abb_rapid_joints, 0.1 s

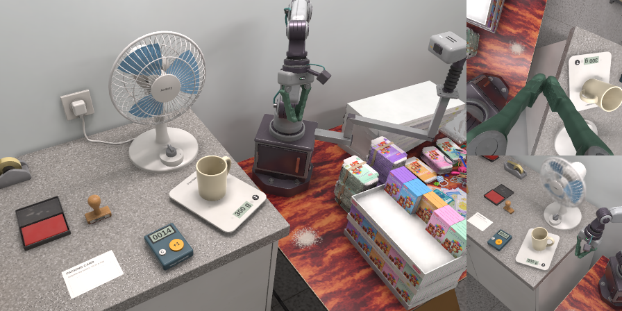R joints -6 -17 101 5 77 138, 294 51 198, 30 11 -95, 72 -68 15, 0. Camera 1225 142 845, -74 -20 -65, -27 96 1
MoveAbsJ [-6.4,-16.5,101.1,4.7,77.1,138.1], vmax, fine, tool0;
g_MoveTo 0.0;

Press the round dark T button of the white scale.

MoveAbsJ [-0.9,-14.0,106.6,8.3,65.1,138.8], vmax, fine, tool0;
g_MoveTo 0.2;
